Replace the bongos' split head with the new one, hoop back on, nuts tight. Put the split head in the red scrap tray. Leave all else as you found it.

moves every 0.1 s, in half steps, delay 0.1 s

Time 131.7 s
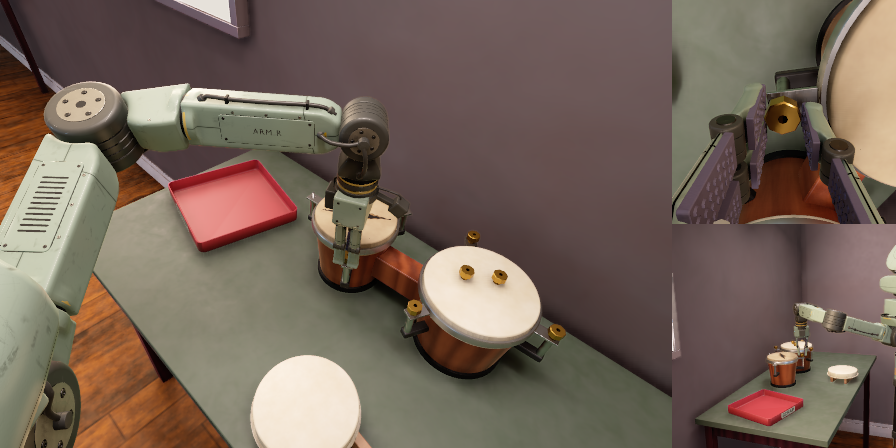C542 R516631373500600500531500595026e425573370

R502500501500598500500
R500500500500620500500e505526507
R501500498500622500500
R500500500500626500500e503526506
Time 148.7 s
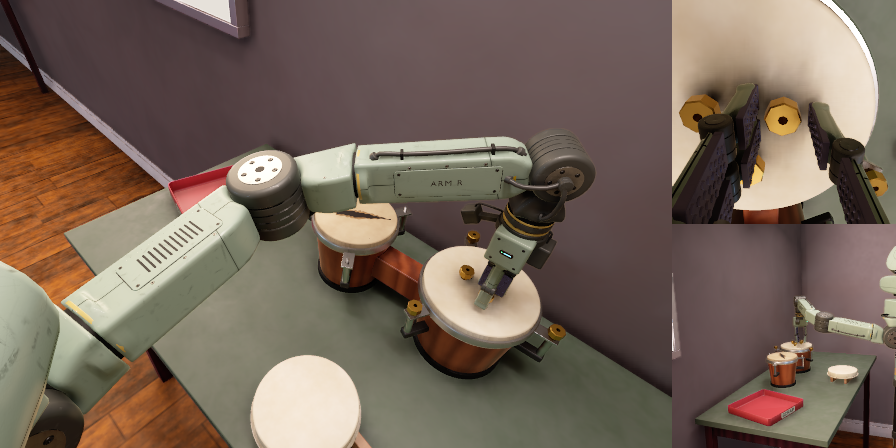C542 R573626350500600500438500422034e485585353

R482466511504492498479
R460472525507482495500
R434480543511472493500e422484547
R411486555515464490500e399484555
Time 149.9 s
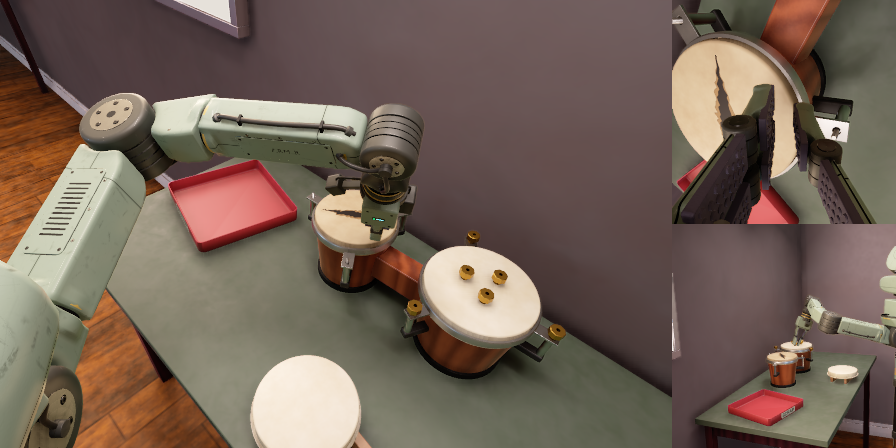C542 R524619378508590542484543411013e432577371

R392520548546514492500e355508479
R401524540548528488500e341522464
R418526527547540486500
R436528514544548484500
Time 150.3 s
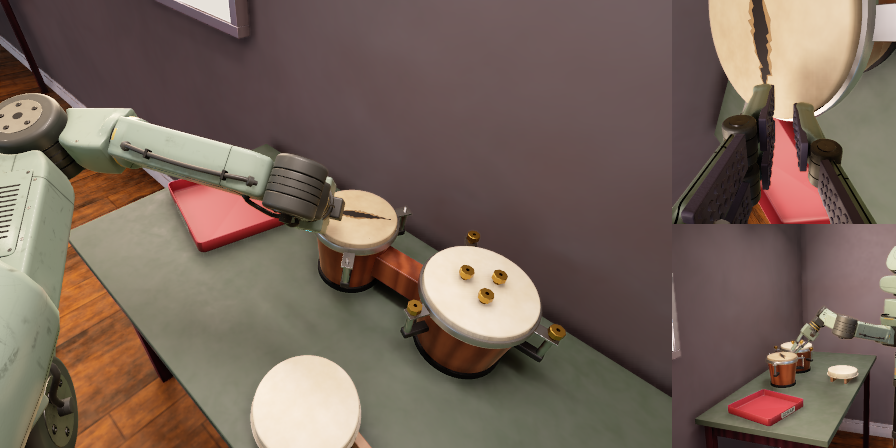C542 R502623388520571568481571432013e401579367

R457526503539552481500
R471524497533556479500
R484522491527558476500e375586389
R493522484523558476500
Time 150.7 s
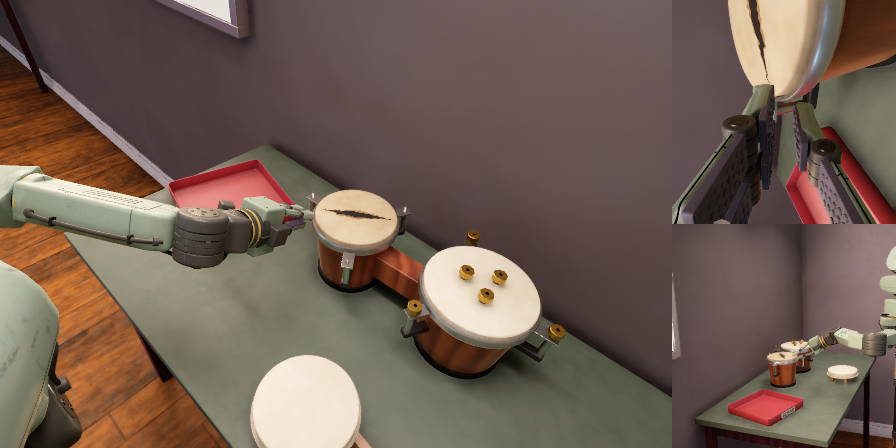C542 R491628390554545571473589464013e368595350

R500524479521560475500
R508524477517562475500
R516524477512564475500
R523524472509564475500
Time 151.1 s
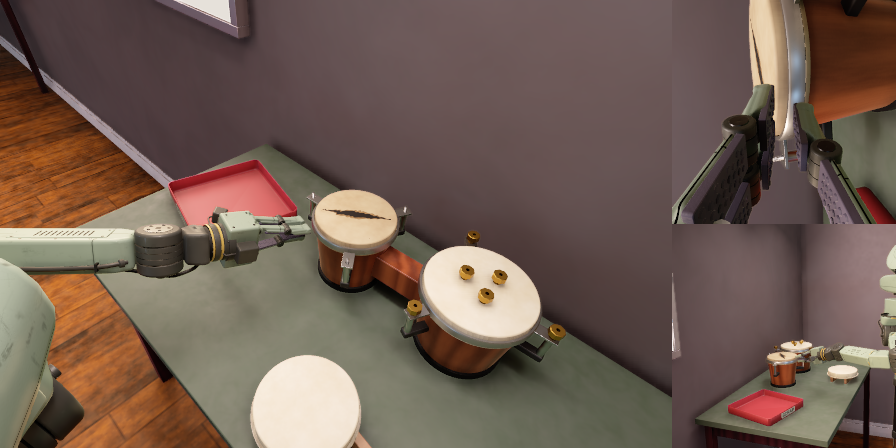C542 R492633385586524546479597488013e353608331

R534524469505566475500
R548522465501564478500
R556518467501554482500
R554512474500538488500
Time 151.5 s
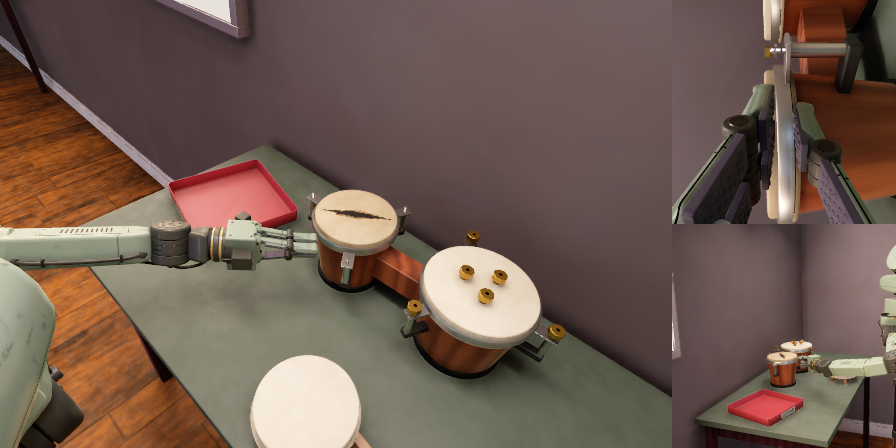C542 R498638378600506503494600499013e358611338

R539506483500522493500
R518502492
R505500499
hold
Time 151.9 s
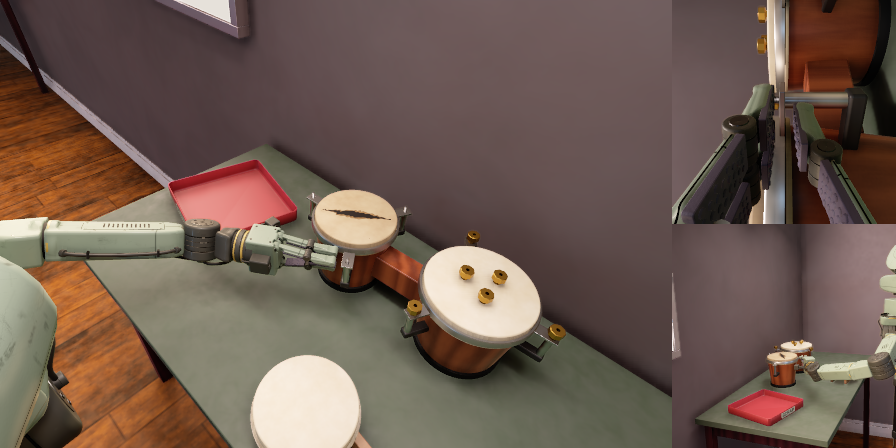C542 R506639374599500484500600500013e367615347

hold
R502500501
R504498500
R509498501
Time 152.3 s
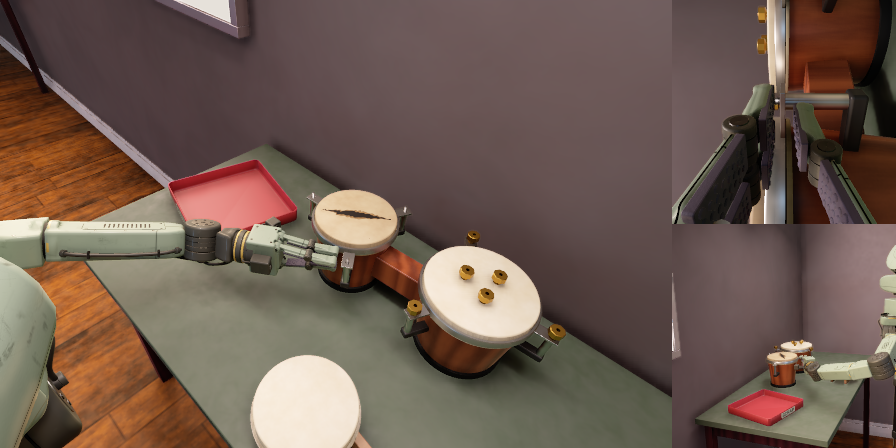C542 R507639374599500484500600500013e367615347

R510498499
R510498499
R510498499
R510500499
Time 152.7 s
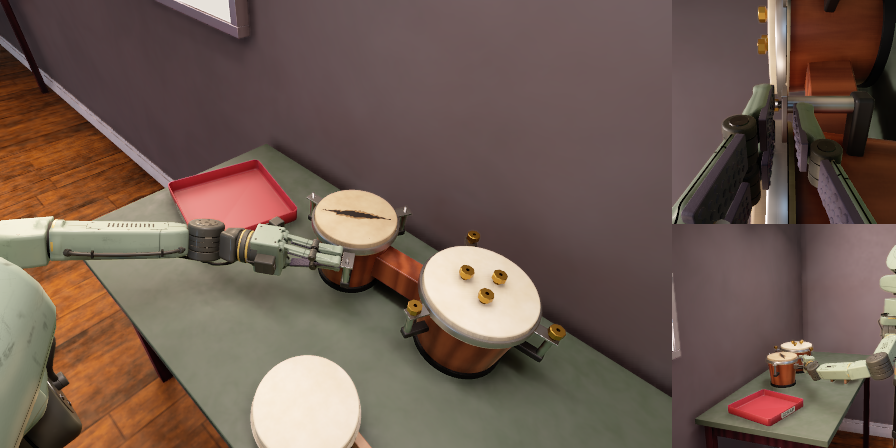C542 R509639374599500484500600500013e368615348

R510500499
R507500500
R500500500
R500498500
hold
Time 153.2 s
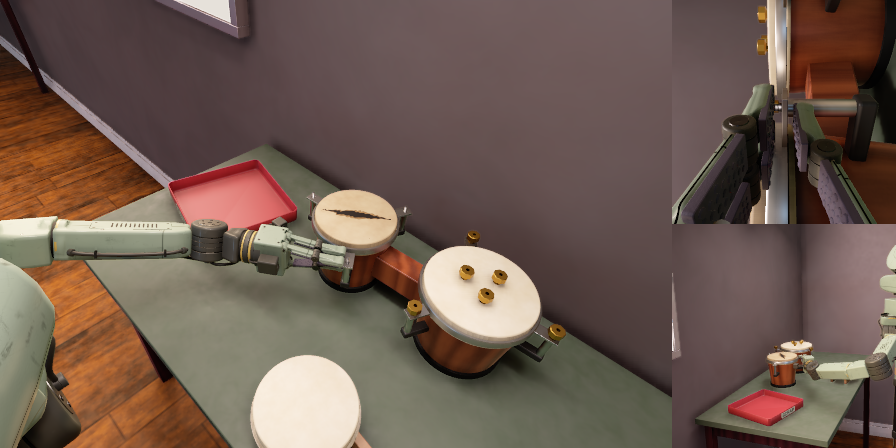C542 R510639374599500484500600500013e369616349

hold
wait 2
R500500500500500500487
R500498500
R502498501
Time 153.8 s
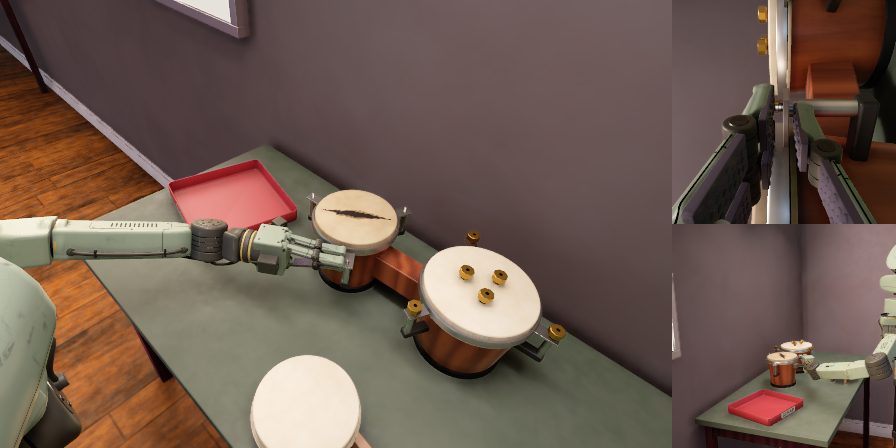C542 R510639374599500484500600500013e369616349

hold
hold
hold
hold
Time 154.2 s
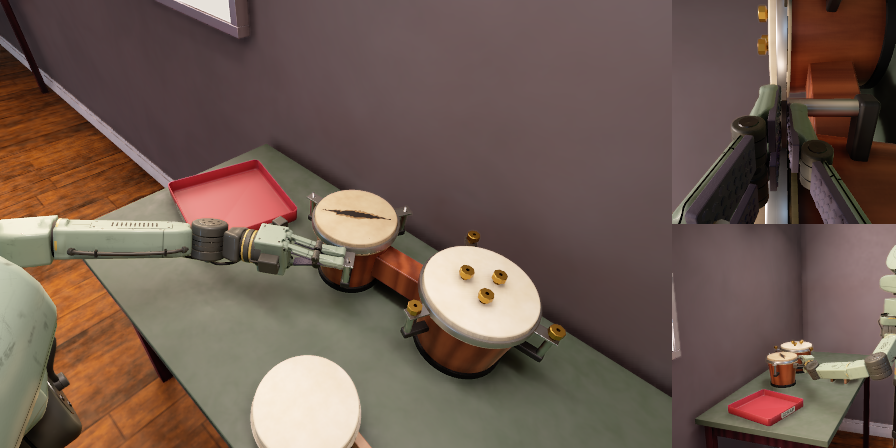C542 R510639374599500484500600500004e369615349

hold
hold
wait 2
R500492500
R501480498
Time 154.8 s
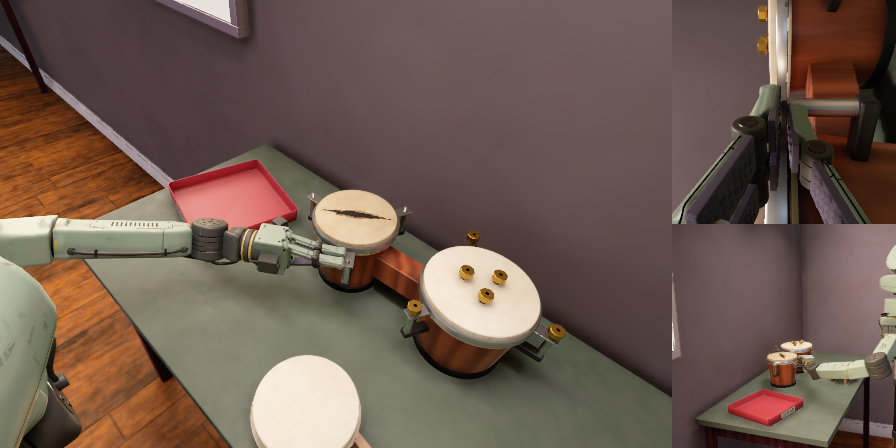C542 R510639374599500484500600499004e369615349

R501470498
R499468497
R500470500
R500470500504500498500
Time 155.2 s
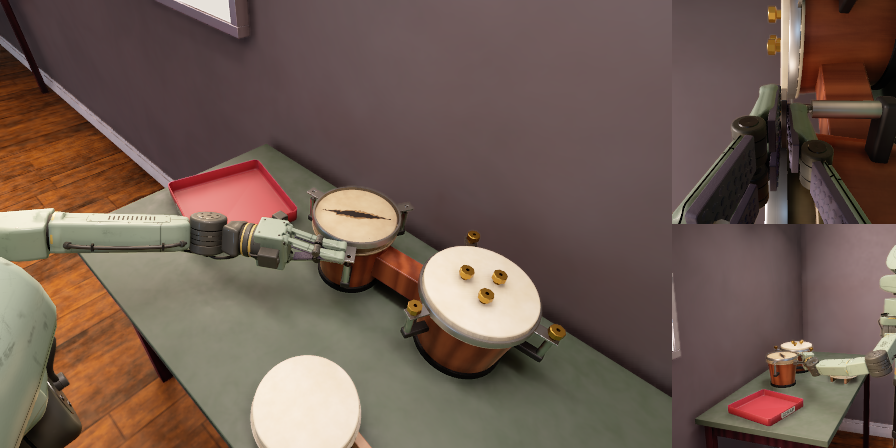C542 R510634374599501484499600499004e369612350

R500476500
hold
hold
hold
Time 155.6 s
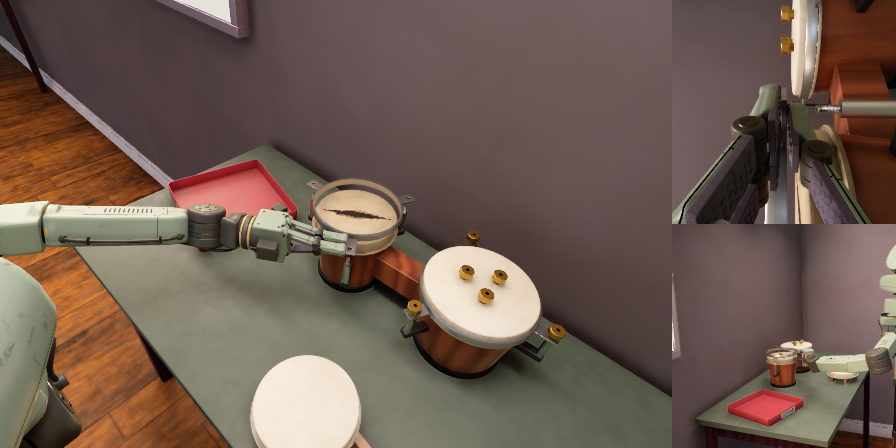C542 R510630374599500484500600499004e368610350

hold
hold
R500500500
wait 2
R499498497504502498500
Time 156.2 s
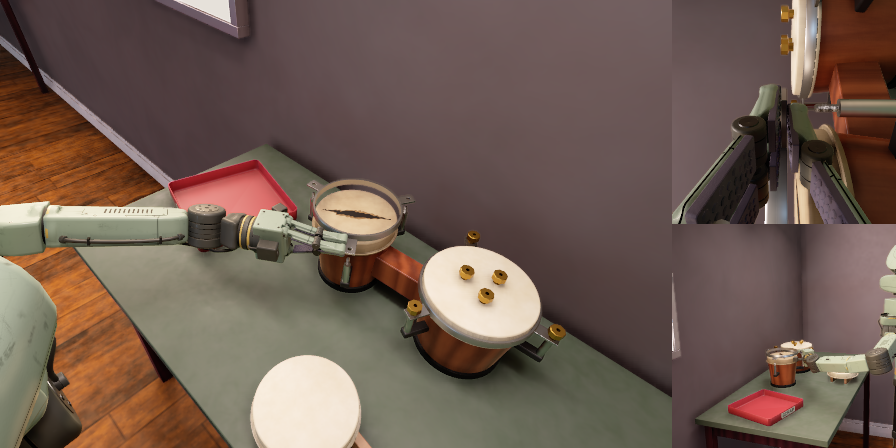C542 R510630374599500484500600499004e368610350

R504488484504504498500
R514476467503508499500
R530470443503514499500
R541474429503518499500
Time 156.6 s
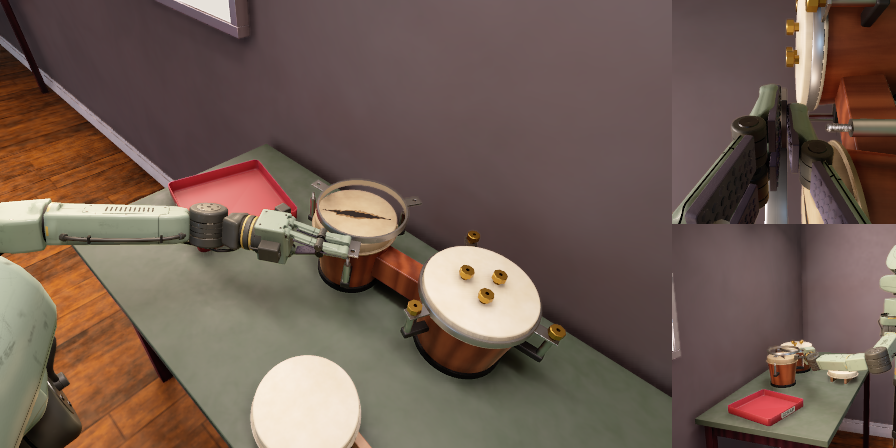C542 R512627369598500480500600500004e369609350

R550482420503518499500
R556486419503516499500
R563488418504514498500
R566492425502512497500
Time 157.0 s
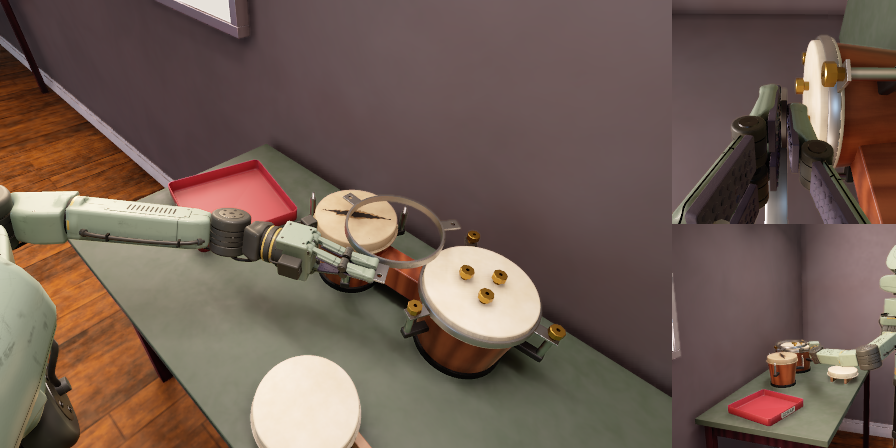C542 R523623353595501468499600500004e376607356

R571496432501510498500
R575500437
R582504441503502499500
R584506449
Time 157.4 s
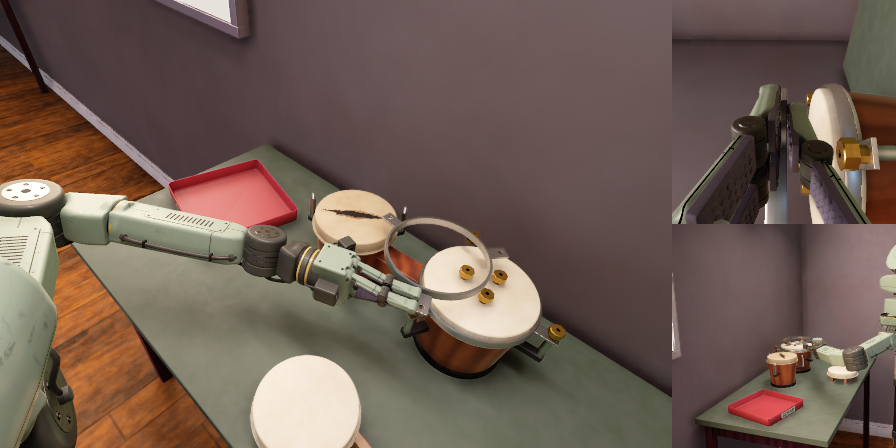C542 R539623338593500463499600500004e390611364

R581510463504496498500
R574512476502492497500
R555516488501492498500
R535518495503494499500
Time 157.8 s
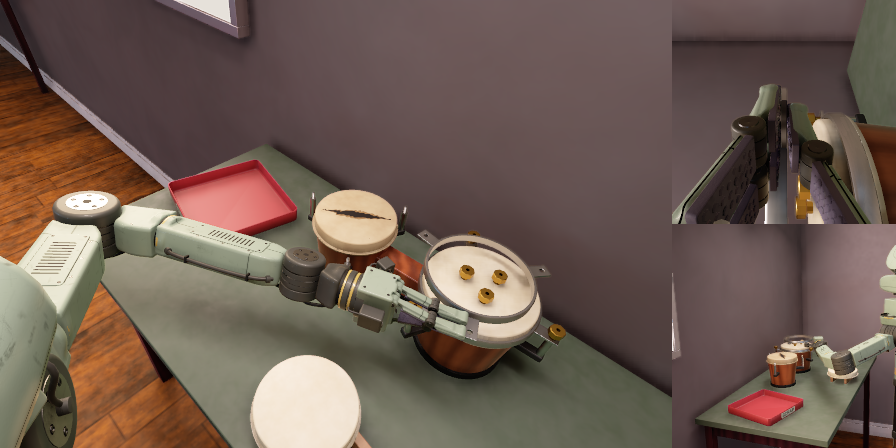C542 R555625331594500465500600500004e407619369

R513522501503496499500
R504524500
R501526503
R500524500
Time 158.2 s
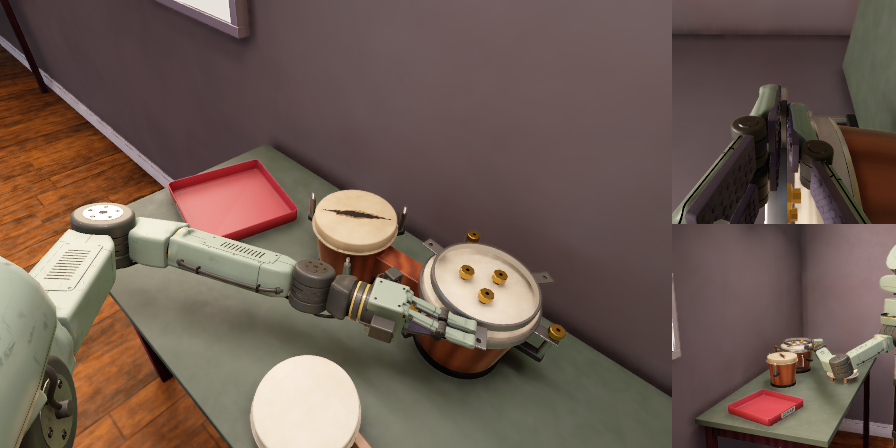C542 R558630331594500467500600500004e412625369

R498516499
hold
hold
hold
R499500502500500500510
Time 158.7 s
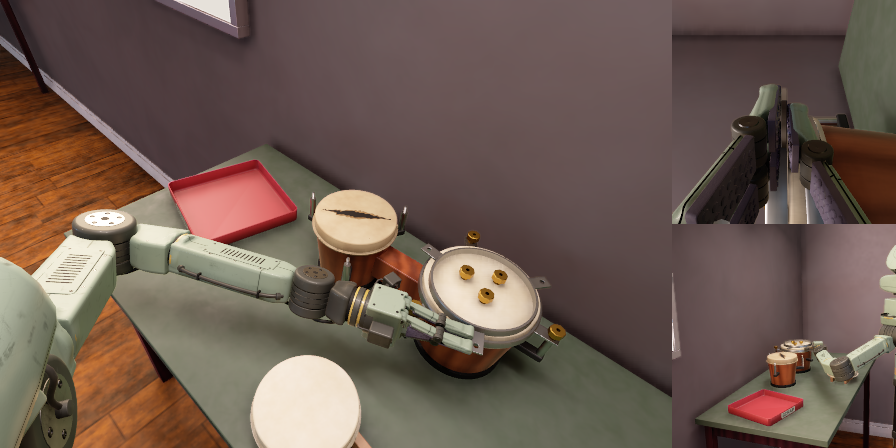C542 R558633331594500467500600500004e411628368

R499500502500500500507
R499500502
R496500502
R479498504
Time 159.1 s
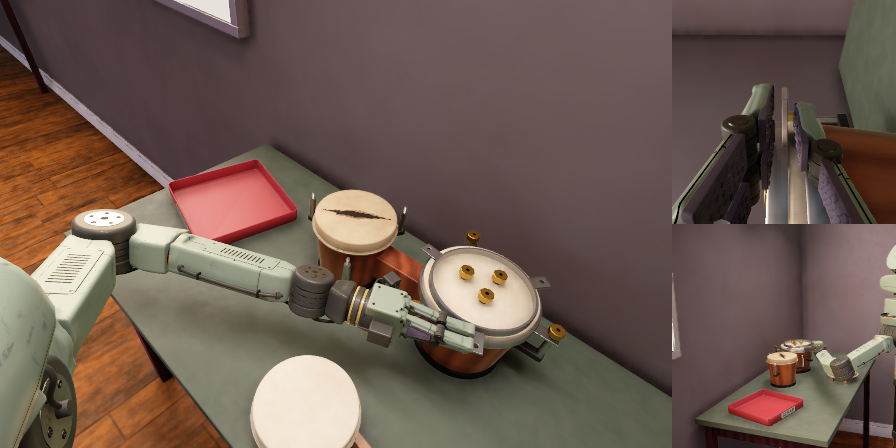C542 R558633331594500467500600500013e411627368

R457494510
R429486515
R406478522499496502528
R391476537500490504500
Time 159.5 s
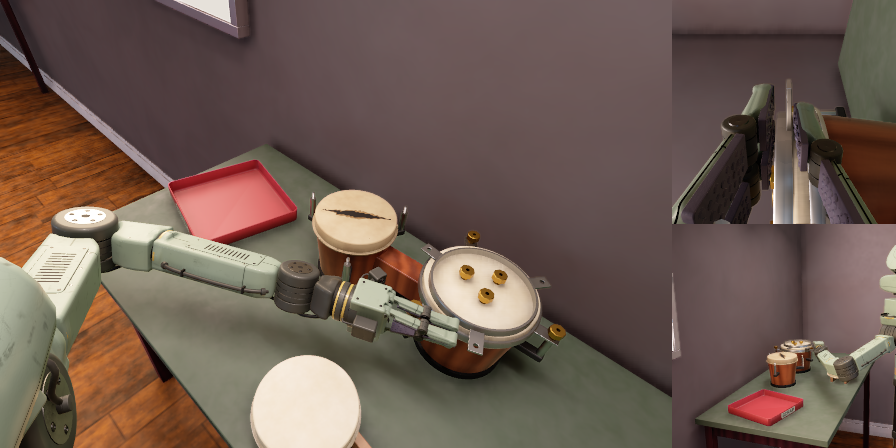C542 R549632333594500467500600500013e402625366

R385480556501482505500
R389490572502476508500
R391498585501468510500
R401504593500464512500
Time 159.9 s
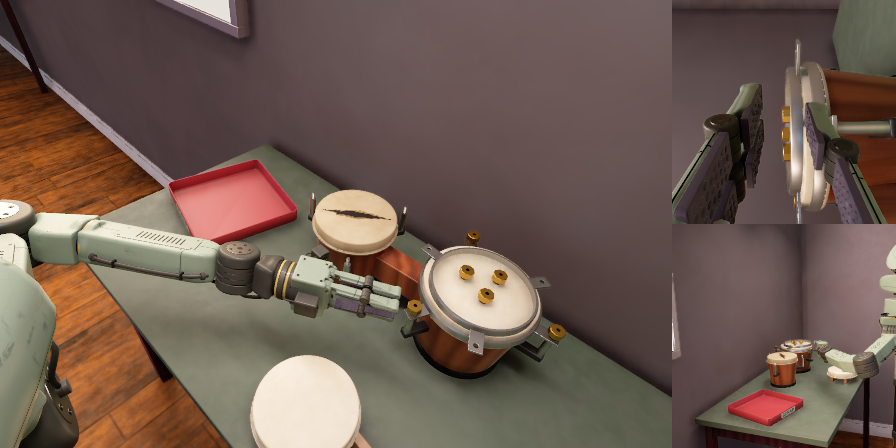C542 R526628344598504479496600501033e377614356

R406508600500462512500
R409514607500460512500
R414518610499456513500
R426520610499456513500
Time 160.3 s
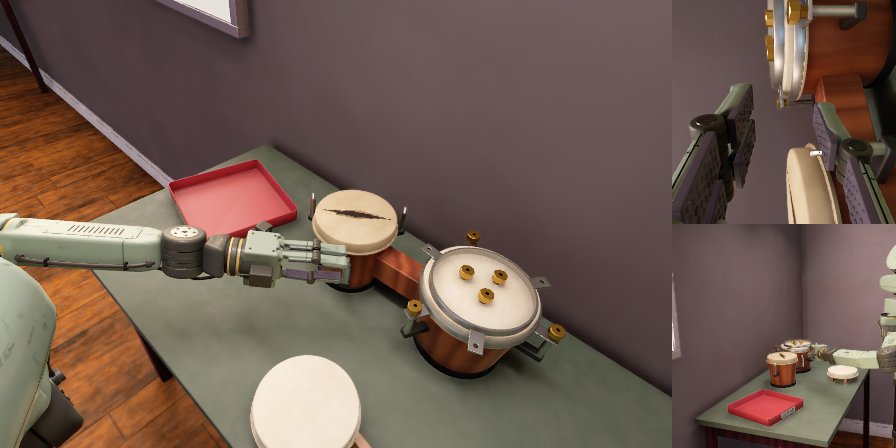C542 R506629364599512506488599499041e359606340

R437522607497458512500
R455522590497466510500
R475516564498476508500
R490510533500486504500
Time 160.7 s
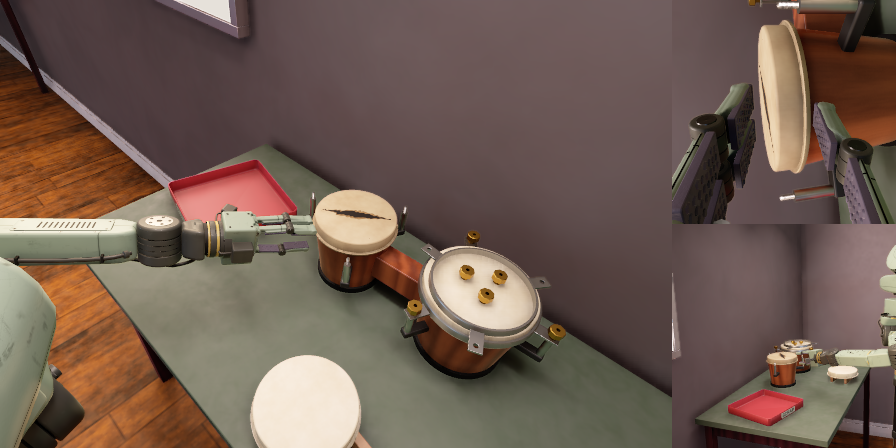C542 R493634385592521533480598493041e354603333

hold
R500500500
hold
R503500502e502508501
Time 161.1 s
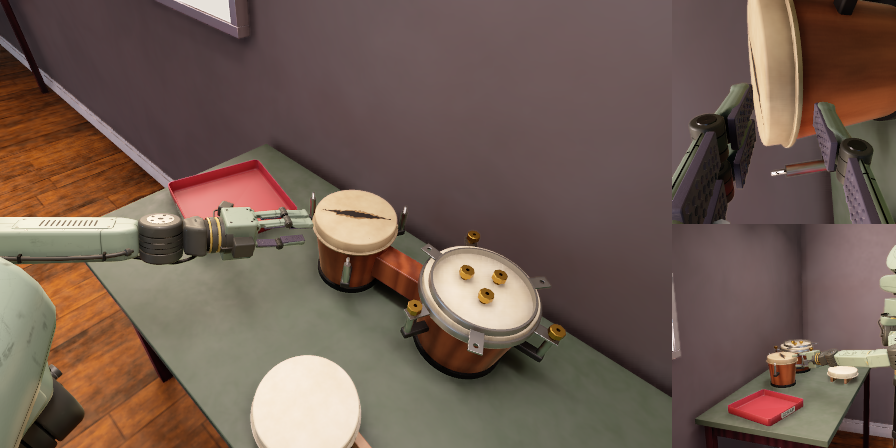C542 R492635389589523538479597491041e354603334

R515504506
R528506511
R530508512
R524506511498500499500
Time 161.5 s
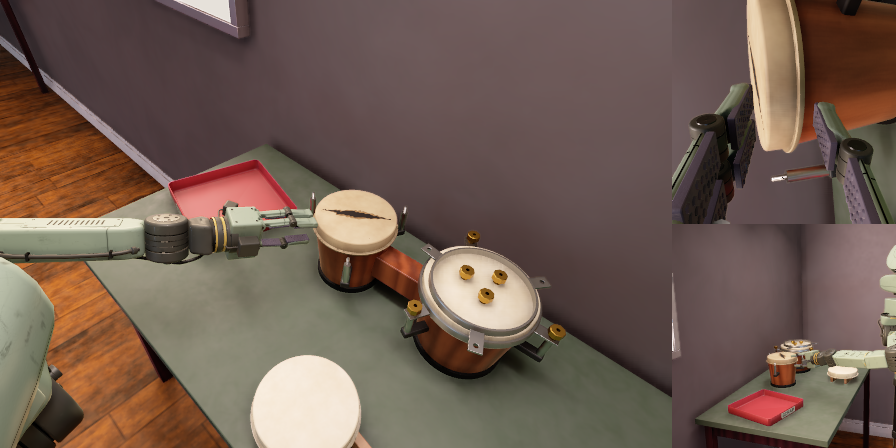C542 R495635391590523538479597492041e356605336

hold
R503500502
hold
R500500500500500500485
hold
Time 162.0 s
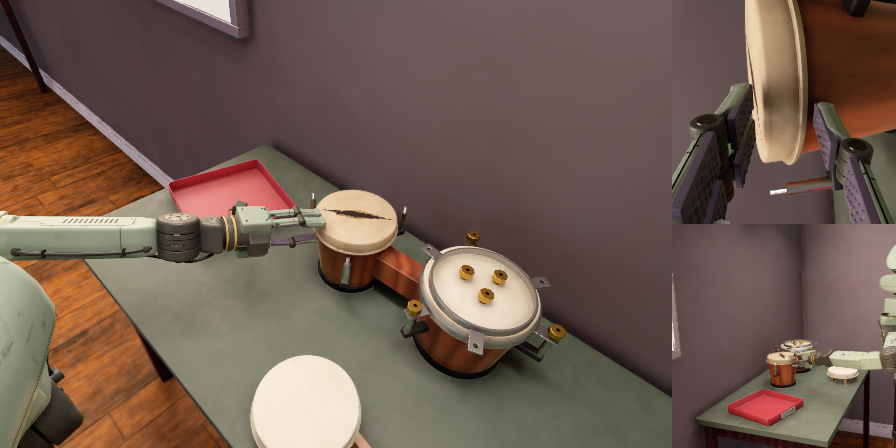C542 R498636392590523538479597491041e359607339

hold
hold
hold
R500500500500500500493
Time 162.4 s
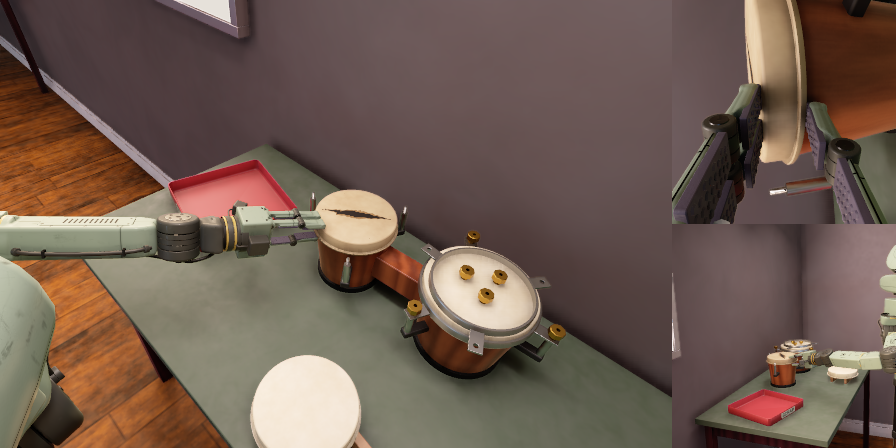C542 R498636392590522538479597491030e359607339

hold
hold
R500494500
R500482500
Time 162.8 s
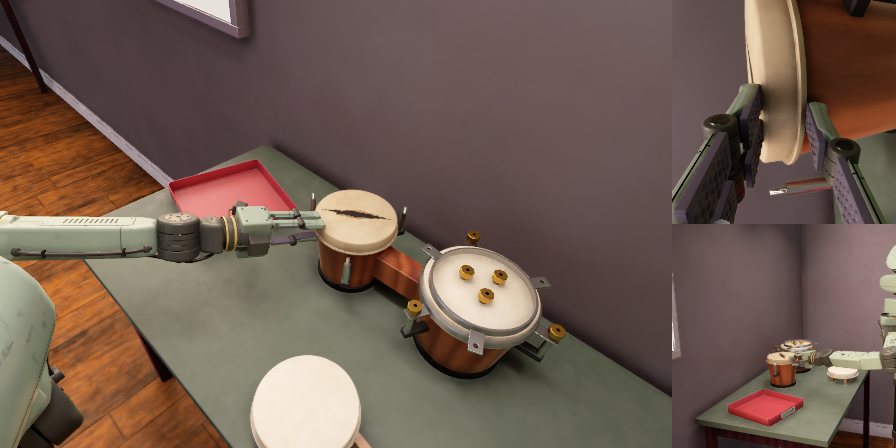C542 R498636392590522538479597491029e359607339

R500472500
R500468500
R500470500
R501472498
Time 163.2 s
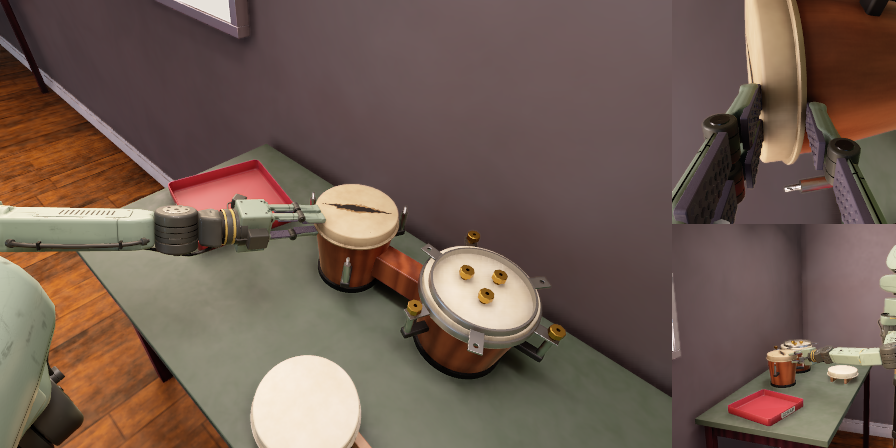C542 R498632392589523538479597491029e359602340

R501478498
hold
R500496500
hold
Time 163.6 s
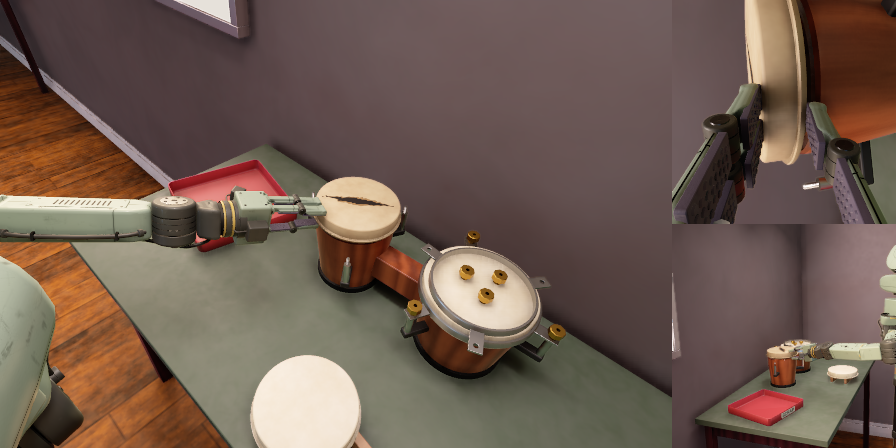C542 R498627392590523538479597491029e359598340

hold
R493474508500494500500
R481448517500486500500
R460428533501470503500
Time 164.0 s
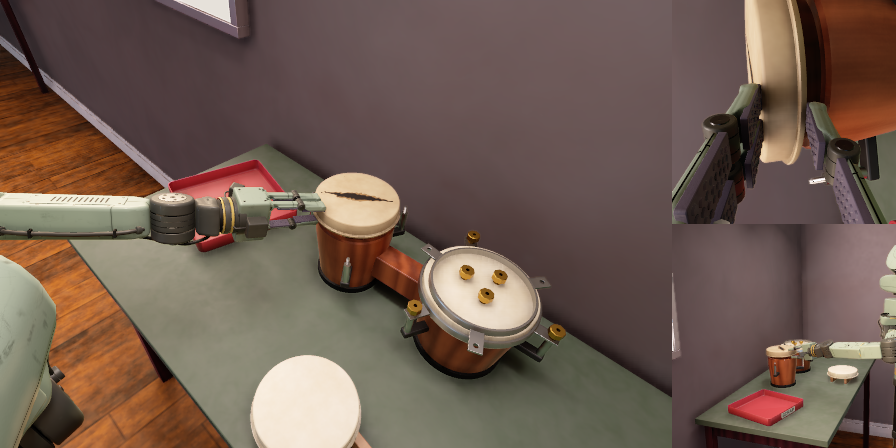C542 R497624393588523541479597490029e358597339

R442424550498454503500
R427436562498446503500
R418458566496444502500
R411484571495442504500
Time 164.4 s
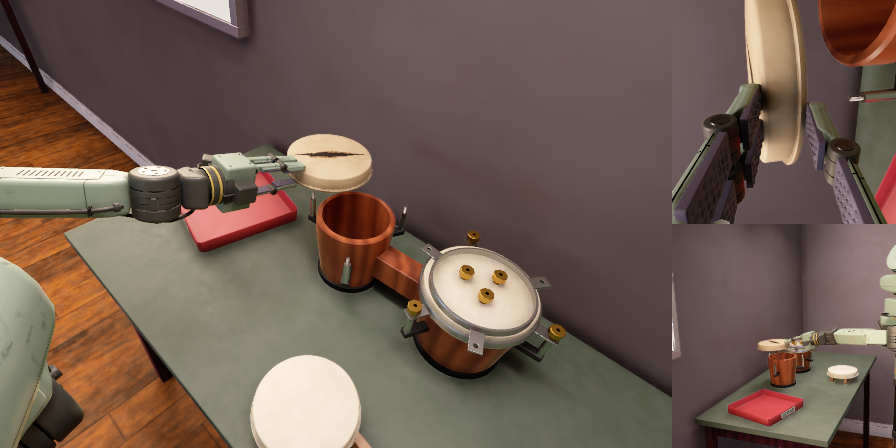C542 R484610404570526567481596482029e356585335

R405506573495442504500
R400532574494444503500e506508510
R400558570492450502500
R407582562492460502500
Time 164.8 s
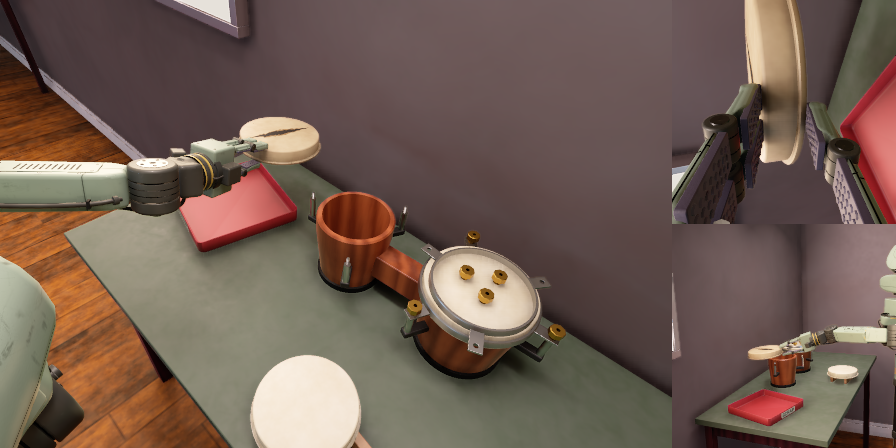C542 R465613418538531587488595471029e357583334

R419598553494470503500
R429610543494480503500e493562500
R439616534492488502500
R448618526492496502500
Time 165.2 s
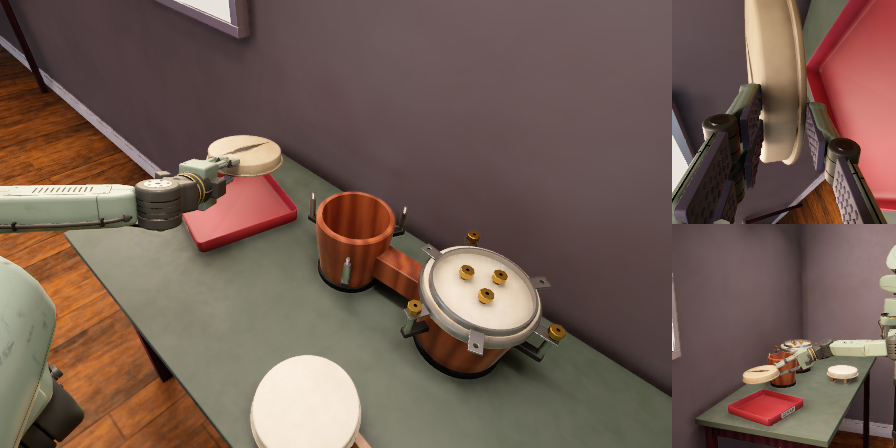C542 R448633429520536591492593464029e356594335

R461610519495502501500
R476588509
R487566502
R496548500500502500500e502526497
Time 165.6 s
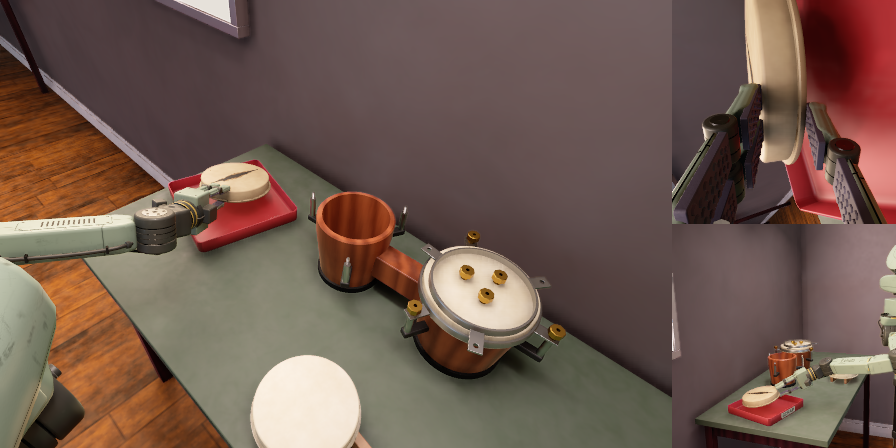C542 R441654432520539590492592461029e353608332

R497538501e503518499
R500524500e502510501
Re503508502
hold
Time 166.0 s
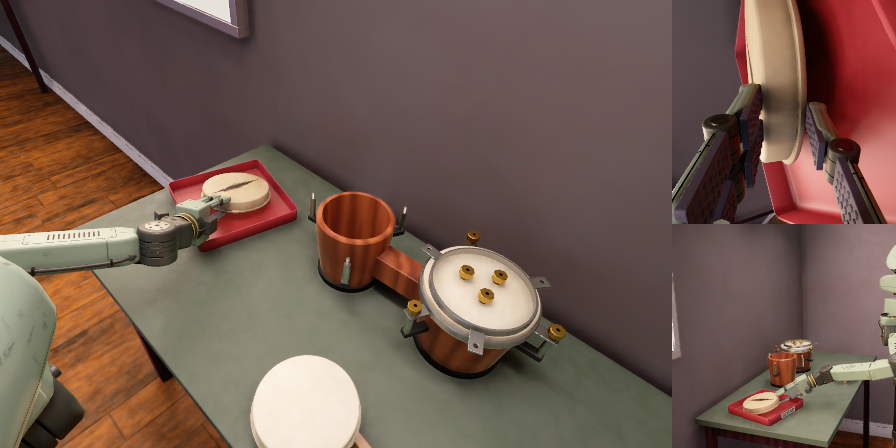C542 R441661432521539590491592461029e354613332

hold
R502504501492500502511
R501510503484500504500
R501516505481500505500
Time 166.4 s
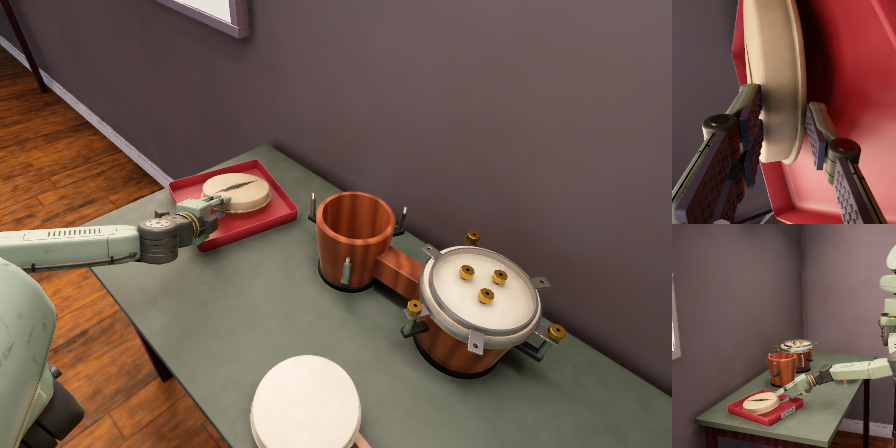C542 R441661432520543588491590458031e354611332

R501512503484500504500
R500502493
R496490486
R497478482
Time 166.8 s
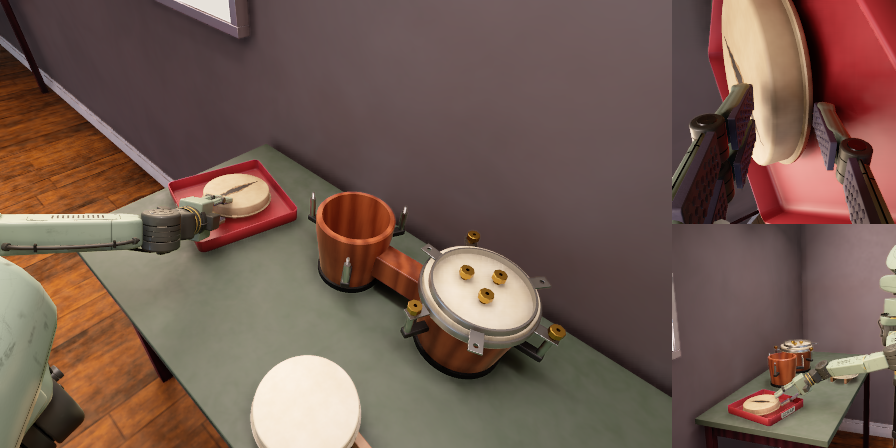C542 R441663432519551584488586450041e356603336

R505468480501502498500
R522460478509510496500
R545458473519520495500
R566468462526530492500
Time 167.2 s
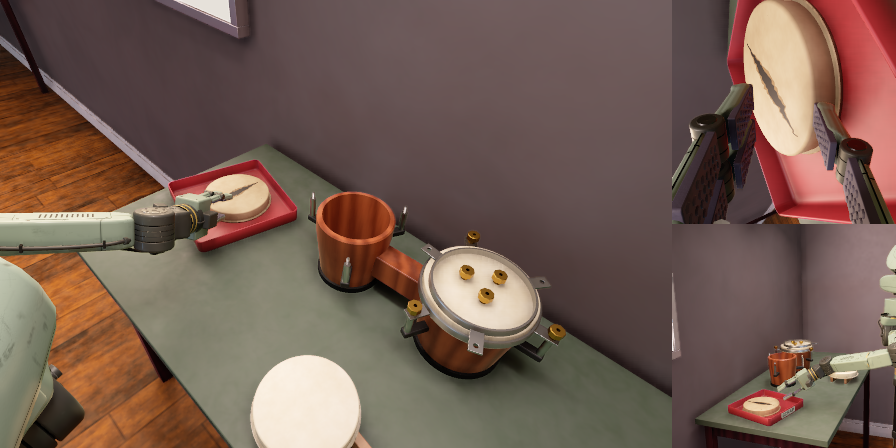C542 R444656428524547585488588455041e354601333

R576478452529538489500
R578488441530544485500
R576494435528548484500
R568500433522550485500
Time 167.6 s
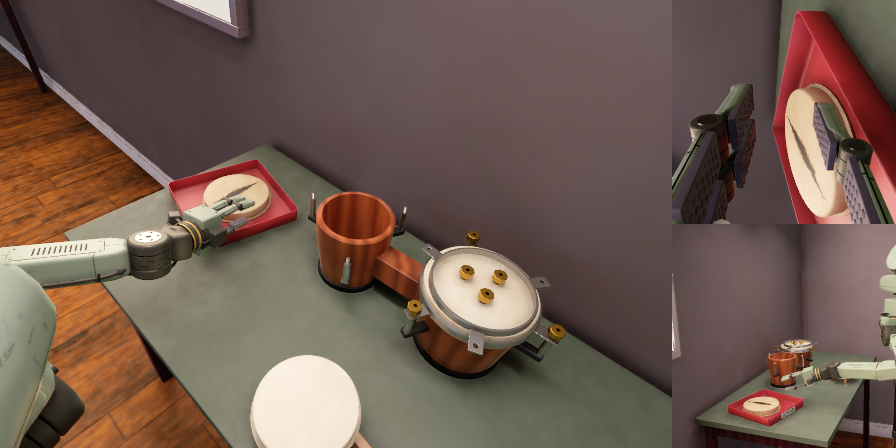C542 R459651417550527582486596477041e351615325

R564504428518554485500
R553506427513554485500
R546508425511554485500
R540508422507556488500
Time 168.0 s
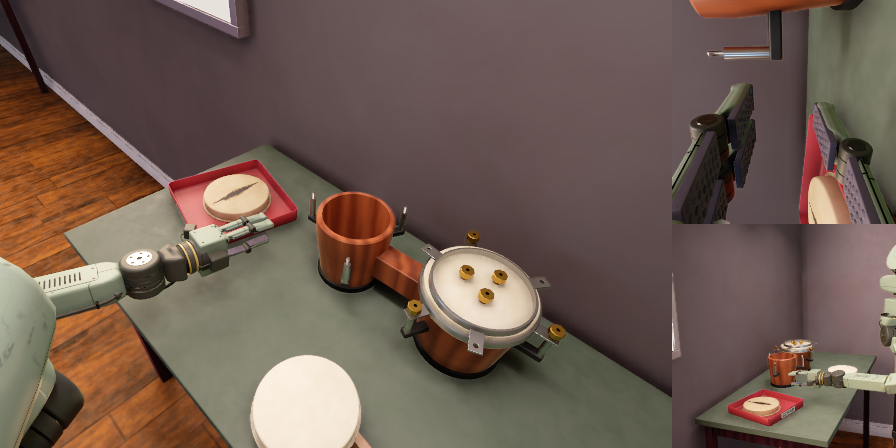C542 R472652402579511560491599493041e350631314

R535510419505558491500
R526510418502556492500
R520512417500556496500
R514512416500558500500
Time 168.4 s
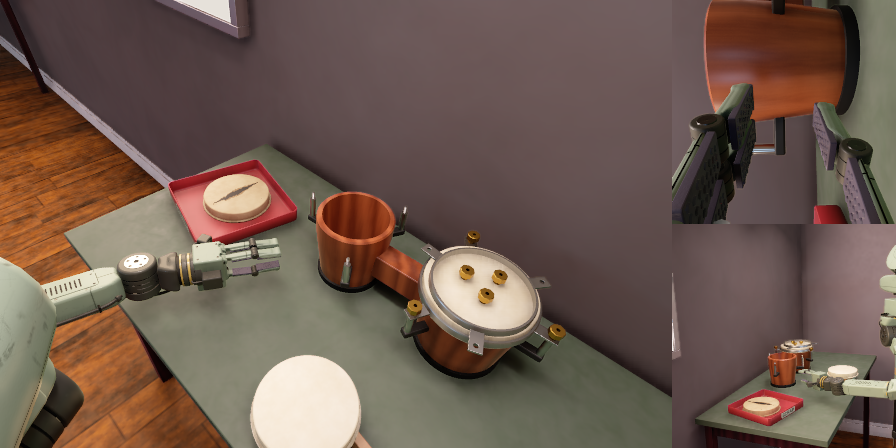C542 R478654385597504525496600499041e351637311

R507512416499558502500
R501512413500558504500
R495512412500556507500
R491512412502556513500
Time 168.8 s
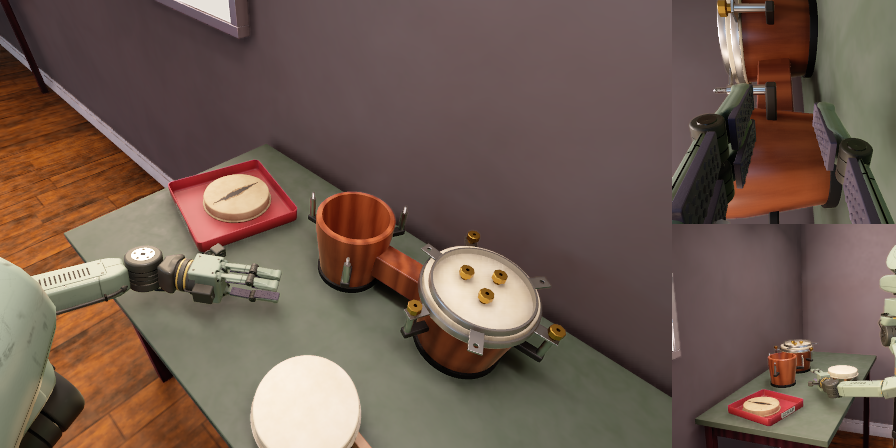C542 R479656367599506484494600502041e352633318

R486514411504556514500
R483514409505556515500
R484514412507552516500
R491514423507540516500
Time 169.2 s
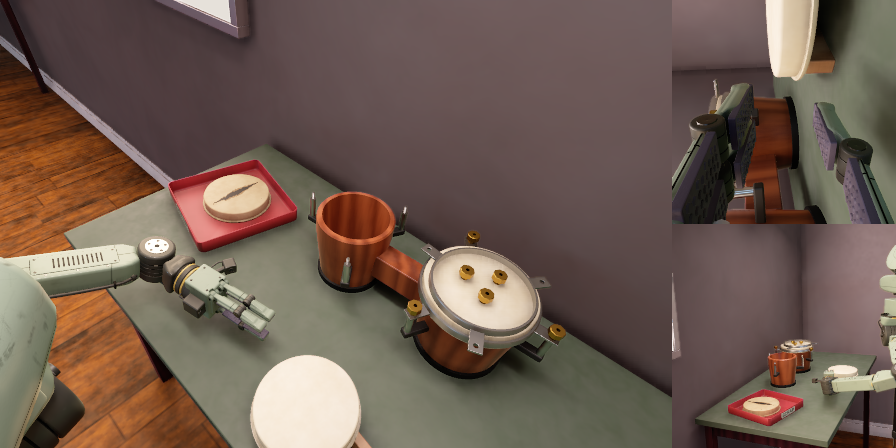C542 R476659348584516449487599509041e354624328

R500512444507526511500
R502506469504514505500
hold
hold
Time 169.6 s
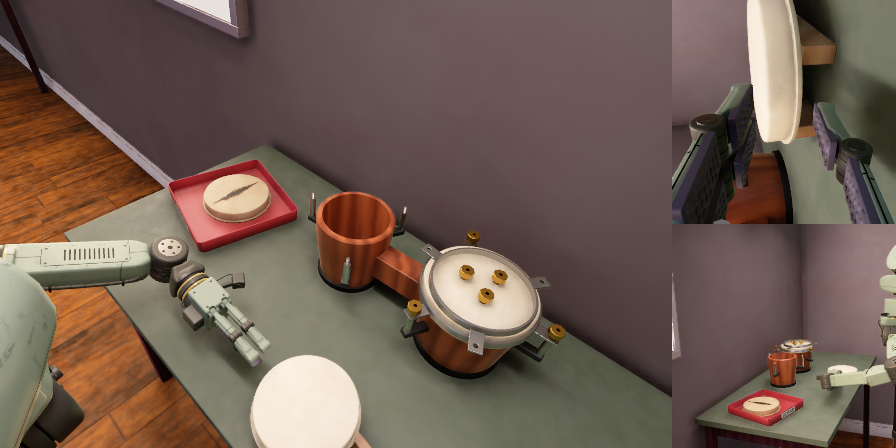C542 R476661338574523436483597515041e356618334

hold
R511502493
R521504484
R524506479
R519506483499500502500
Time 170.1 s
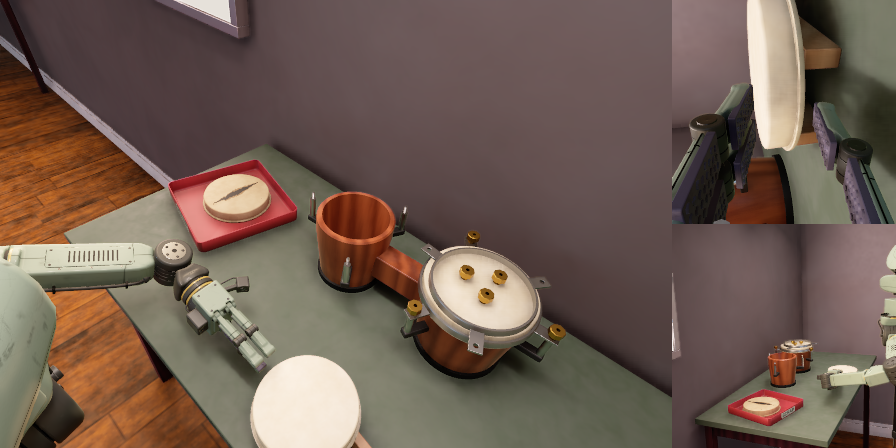C542 R478661336573523436483597515041e357618335

R517504487
R513502489
R507502492
hold
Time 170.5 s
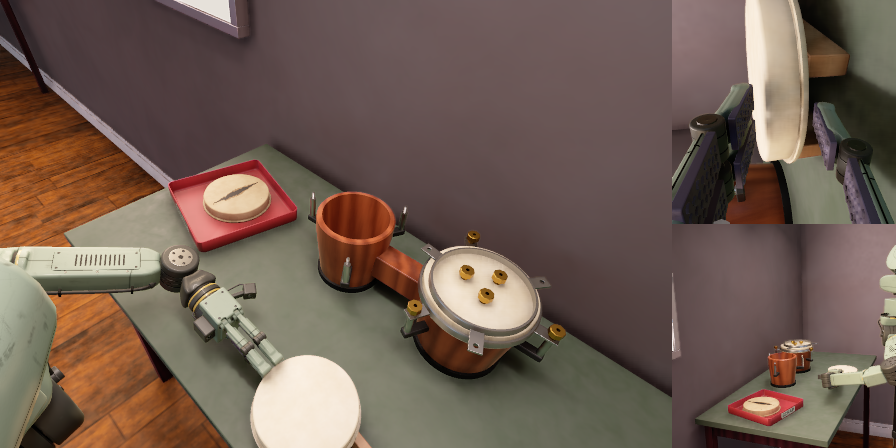C542 R482662333573523436482597515041e359619337

hold
R501500503500500500485
hold
R500500500
hold
